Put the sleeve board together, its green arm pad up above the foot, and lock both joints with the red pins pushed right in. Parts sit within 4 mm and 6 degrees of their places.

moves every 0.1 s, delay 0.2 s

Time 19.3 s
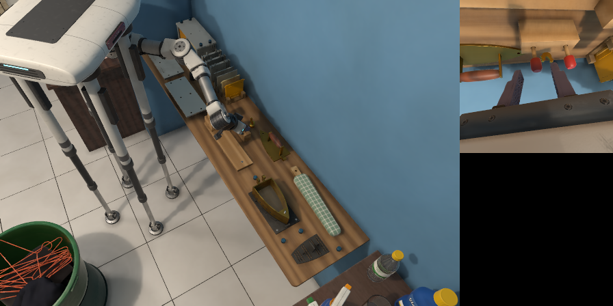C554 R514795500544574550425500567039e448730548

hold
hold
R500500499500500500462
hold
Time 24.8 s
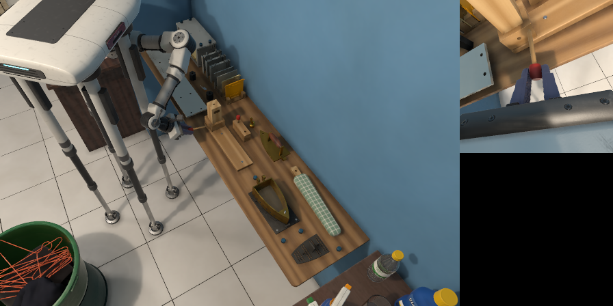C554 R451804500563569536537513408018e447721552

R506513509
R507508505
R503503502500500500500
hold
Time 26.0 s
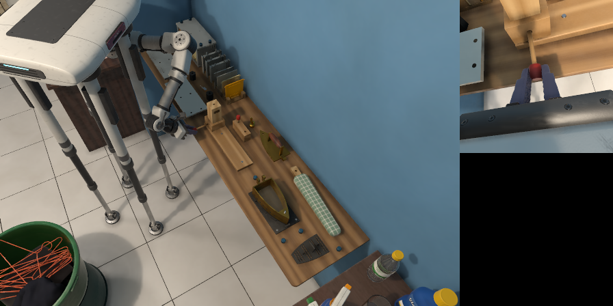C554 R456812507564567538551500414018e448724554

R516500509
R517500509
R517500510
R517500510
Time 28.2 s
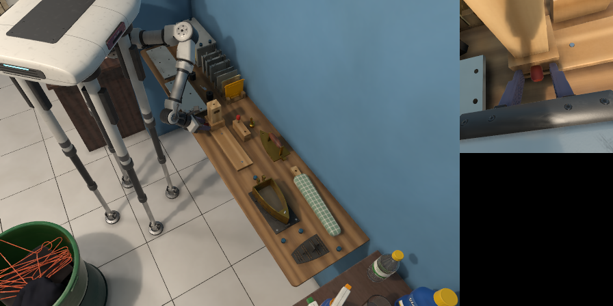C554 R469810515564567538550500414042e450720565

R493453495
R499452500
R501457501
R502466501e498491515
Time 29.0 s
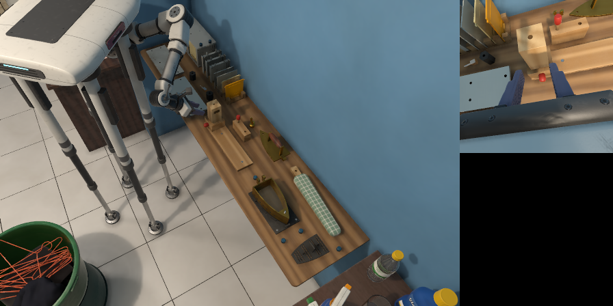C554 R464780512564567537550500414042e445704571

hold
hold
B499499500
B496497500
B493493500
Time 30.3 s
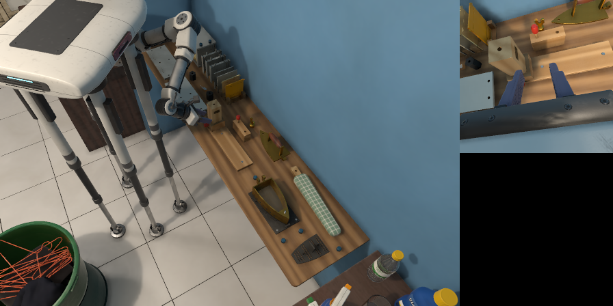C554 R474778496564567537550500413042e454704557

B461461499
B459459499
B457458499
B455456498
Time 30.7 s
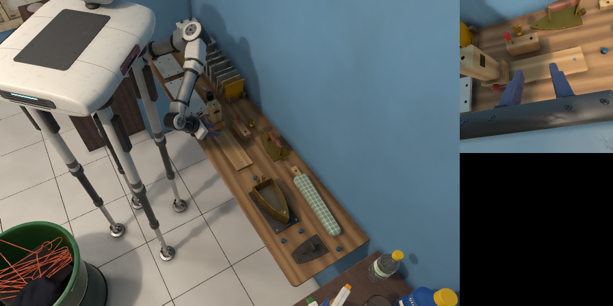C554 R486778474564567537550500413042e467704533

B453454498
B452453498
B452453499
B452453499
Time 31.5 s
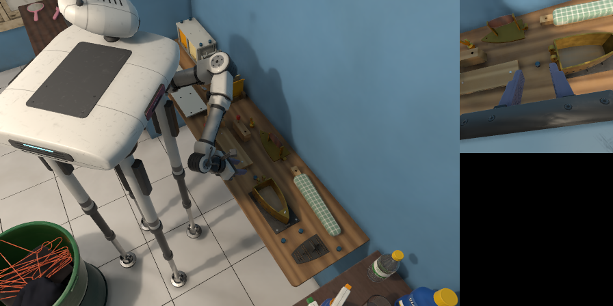C554 R511778429564567537549500413042e491704491

B456457499
B458459499
B461461499
B463464499
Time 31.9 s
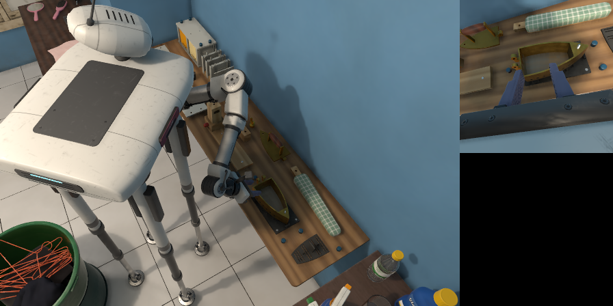C554 R525778403565567536549500413042e507704463

B466466499
B469469499
B473473499
B476477499
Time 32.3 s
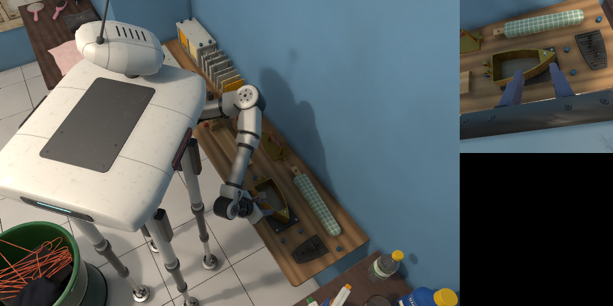C554 R534778387565567536548500413042e515704449

B480480499
B483484499
B487488500
B492492500
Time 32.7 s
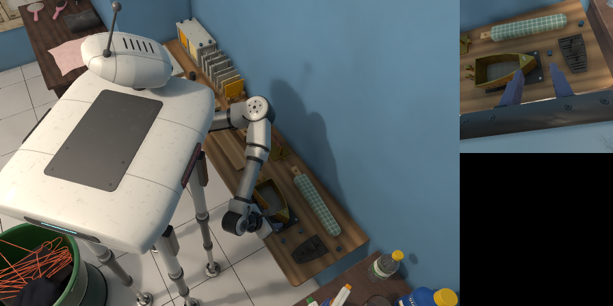C554 R540778375565567536548500412042e522704436

B496496500
hold
hold
R507502505502504505540
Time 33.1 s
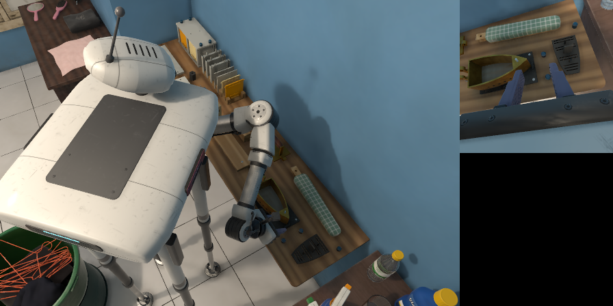C554 R543778372565567536548500412042e524704431

R514504510503509510540
R520506513504512513540e504508533
R520506513504513513537e506516534
R520506514505512514500e505516533
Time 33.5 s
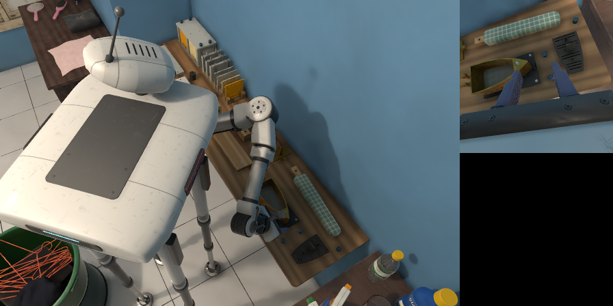C554 R546779374561572533541507409056e524704436

R520506514505512514500e501508528
R520506515505512514500
R519506514505513514500
R519505514505513514500
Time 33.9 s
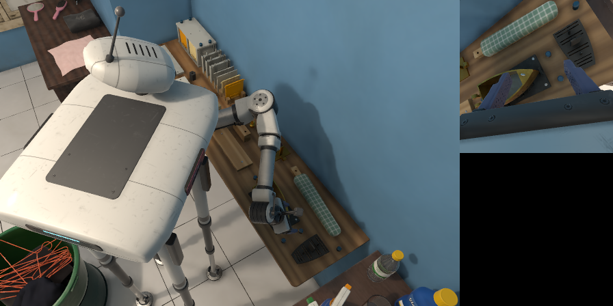C554 R554782380552581528522520404086e526709449

R519505514504513514500
R520505515504512514500
R520506515505512514500
R519506515505513514500
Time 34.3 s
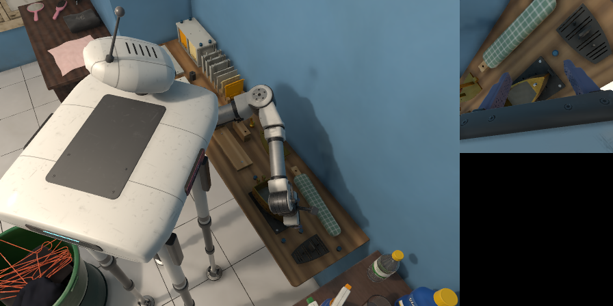C554 R562784386540588526499528404086e525711457

R519505515505513514500
R519505515505513513500
R519505515505512513500
R519505515505512514500
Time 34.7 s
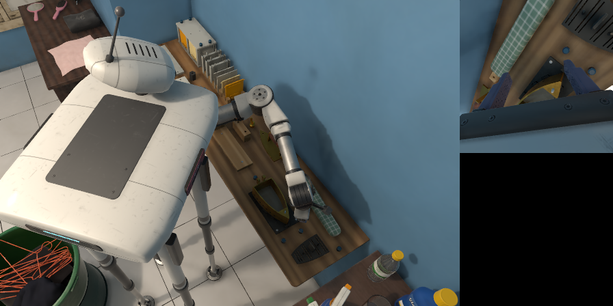C554 R570786392526593526477533408086e526714460

R519505516505513514500
R518505516505513514500
R518505516505513514500e504505488
R518505514505512514500e504505485
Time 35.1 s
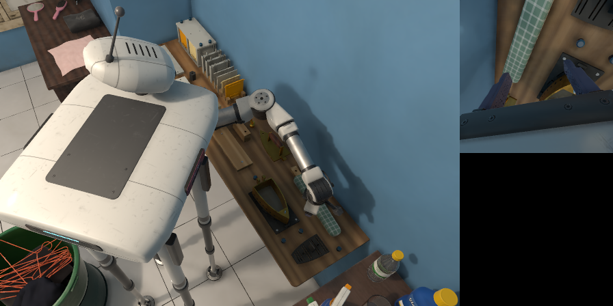C554 R578788398512595529454532417086e527718459

R519505515505512513500
R517507514504512513500
R515509513504512513500
R511512510504511512500
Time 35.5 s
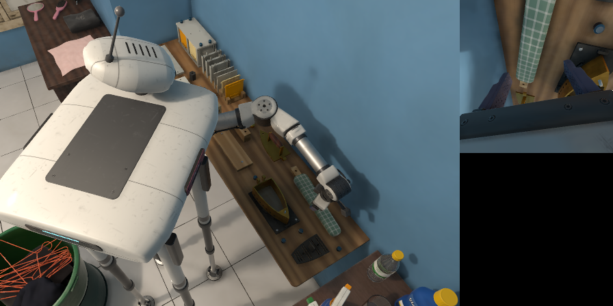C554 R586790404499594535435526428086e529721454

R507515507504510510500
R504519505505511511500
R501522504505512513500
R499525502505513514500
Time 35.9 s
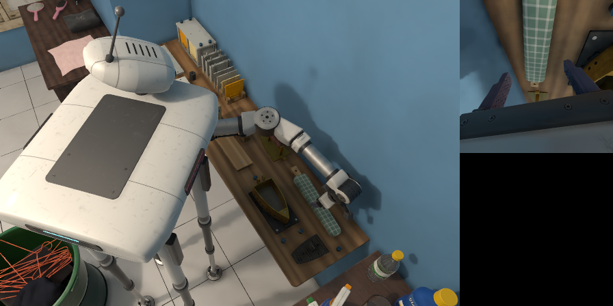C554 R590795408490591541422518440086e531727447

R499524502505512513500
R499522501504511511500
R499518501503509509500
R499510501502505506500
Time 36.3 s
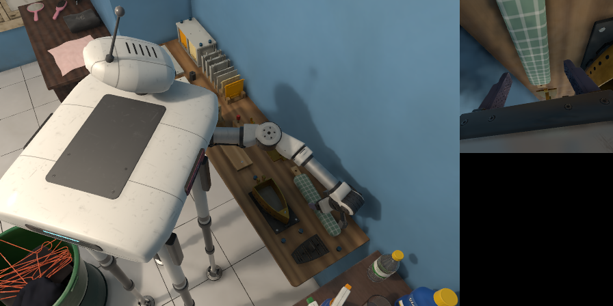C554 R590805409480585549410505456086e532736437

hold
R501500500
hold
hold
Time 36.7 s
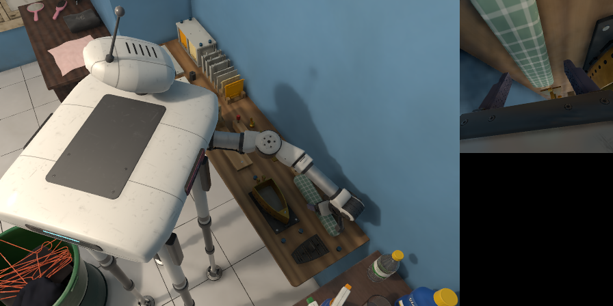C554 R589809410478582553408499462086e532740431

R498506505500500500490
R497512510
R496516515500499499500
R496516515501498499500
R496514513
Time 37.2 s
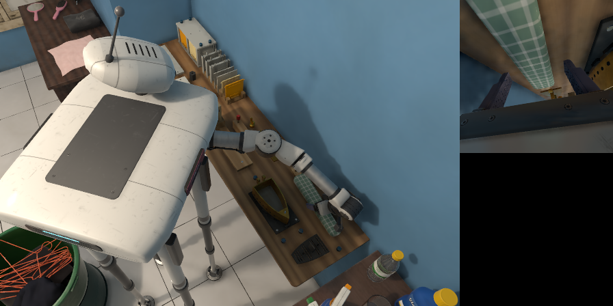C554 R589812412478582553408499462078e532742435

R497511509
R498506505
hold
R500500500
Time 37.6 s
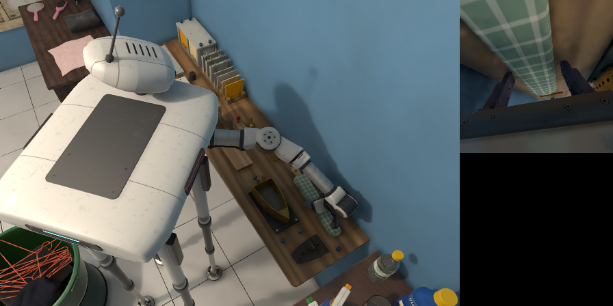C554 R587817417477582553408501460076e532743439

R500499500500500500460
R500500500500500500460
R500500500500500500460
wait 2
R500500500500500500460
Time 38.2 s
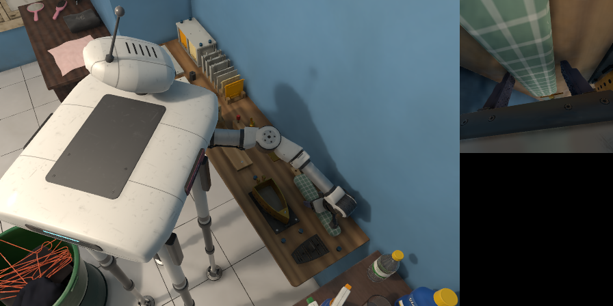C554 R587817417477582553408501460071e532743439

R500500500500500500490
R500500500500500500490
R500500500500500500490
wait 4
R500489500
R500476500
R501460500
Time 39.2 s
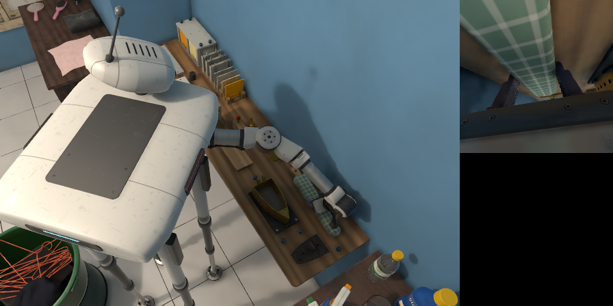C554 R587817417477582553408501460057e532743439

R500450500e499467504
R497444503500499500500e496459508
R490446507e494457515
R477457516e490455528
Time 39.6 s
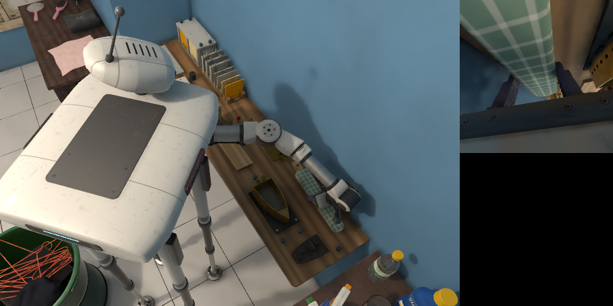C554 R587804417478582553408501460057e532734441

R465470524500499501500e485456539
R456486531500498501500e482465547
R453496533500497501500e481476549
R452501533e480484549
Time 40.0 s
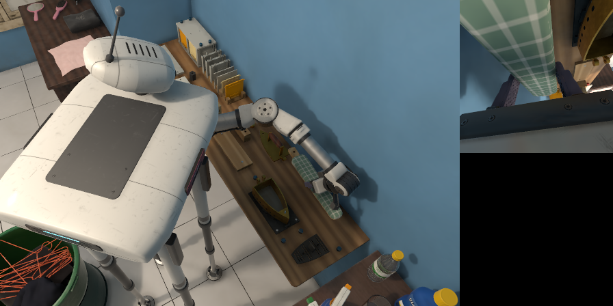C554 R579786423478582553409501460057e528716452

R452501533500498501500e478487547
R452501533500498500500e475485543
R452502533499498500500e472483540
R451502533499498501500e471492542
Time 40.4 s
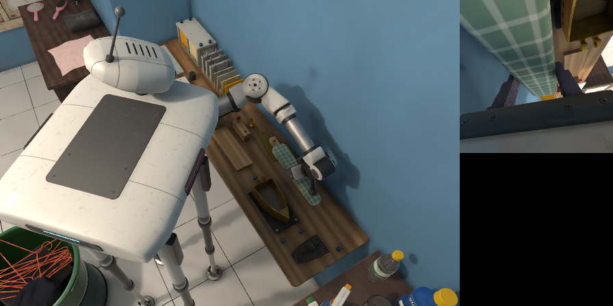C554 R559785436476582552410501457057e519708472

R452502533500497501500e470501545
R452502533
R452501533500498500500e465498538
R452501532500498500500e462497536
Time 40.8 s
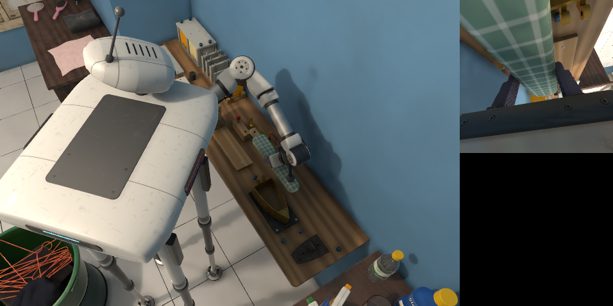C554 R540786450474582551411500455057e507704489

R453502532500498501500e460506538
R456502530500498501500e460511536
R461501527e461507529
R471500520500499500500
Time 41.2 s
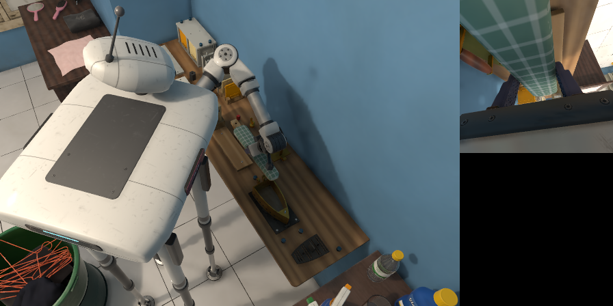C554 R520787463473582551412501452057e492703504

R480500513500499500500
R490500507
hold
hold
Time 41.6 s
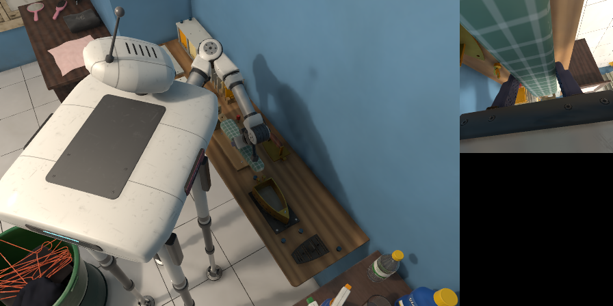C554 R507787472472582550413500451057e479704513

hold
hold
R497500507
R494501513
R492501514
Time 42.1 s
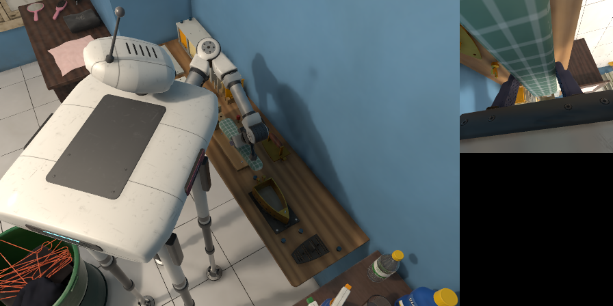C554 R506787473472582550413500451057e477704514

R494500511
R494499510501500500500
R493499511
R492499514
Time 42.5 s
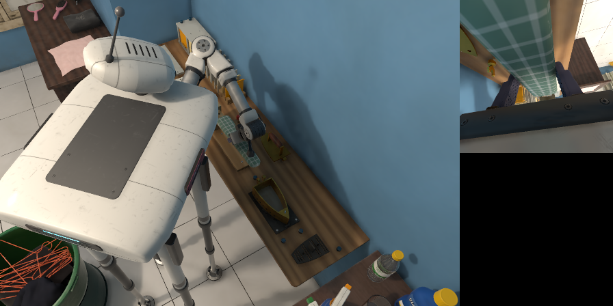C554 R504788478472582550413500451057e472704516

R492499515
R491500515
R491500515
R493499513
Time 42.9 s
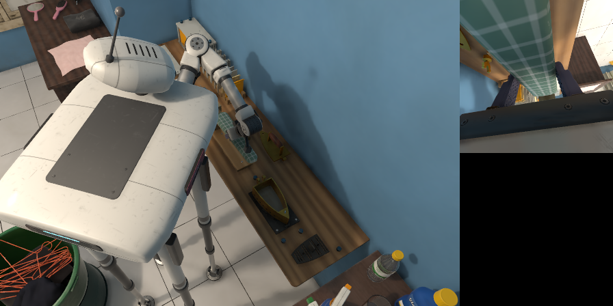C554 R501787483472582550413501451057e465703518

R495499510
R497499505
hold
hold
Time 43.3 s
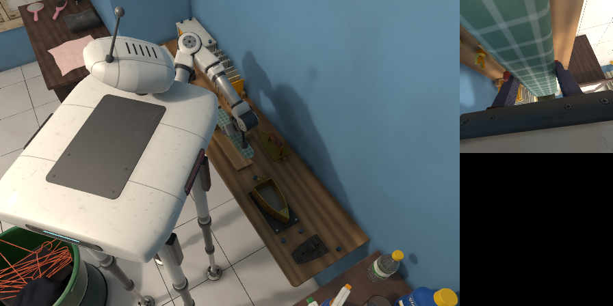C554 R498787488472582550413501451057e458702519

R498500503500500500521
hold
R498500503501500501500
hold
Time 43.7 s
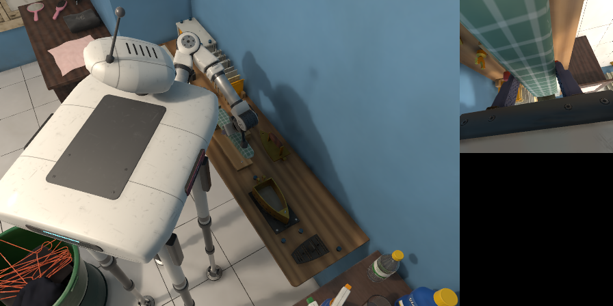C554 R498787488473583549413501451057e457702519

hold
hold
hold
hold
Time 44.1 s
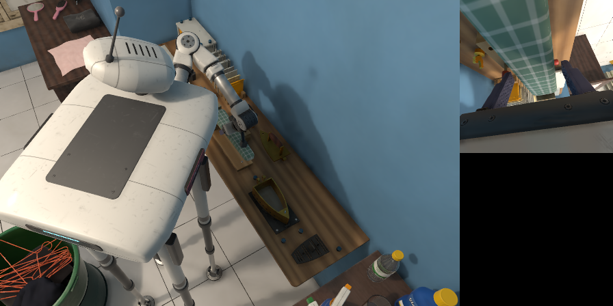C554 R497787489472582550413500451078e457702519

R499491501e492505505
R499480504e483508508
R500471511497500498500e469502505
R502469519494500497468e459496502
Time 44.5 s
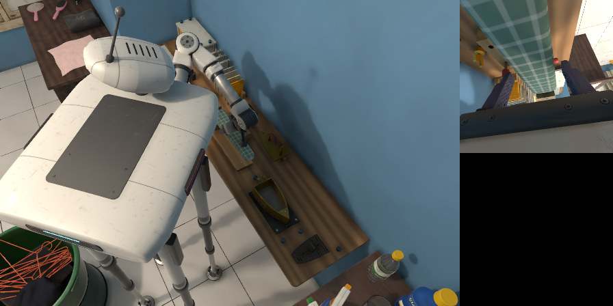C554 R497785489472582550413500451078e457702520

R508479528490500494500e453504503
R514494535486500492500
R517504539484499491500
R517506538484500491500
